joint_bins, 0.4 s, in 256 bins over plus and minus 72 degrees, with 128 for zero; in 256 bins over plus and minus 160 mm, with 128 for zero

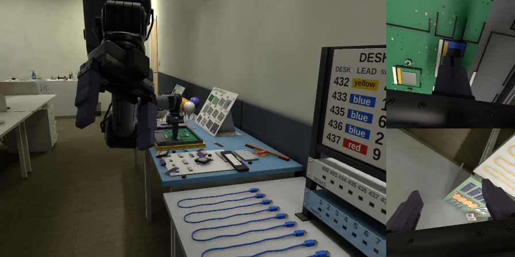R joints -6 6 94 134 4 -98 -44, -13 -706 389, -10 -67 -74, 75 43 -49, 94. L joints -6 -3 33 97 17 -90 40, 318 462 40, 0 1 -100, -100 0 0, 4. Torso joints 624. Base. Camera -19 -1100 490, 27 93 -25, 96 -27 1

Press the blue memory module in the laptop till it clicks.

128 128 128 128 128 128 128 255 129 126 131 125 127 131 126 19 128 128 128 128
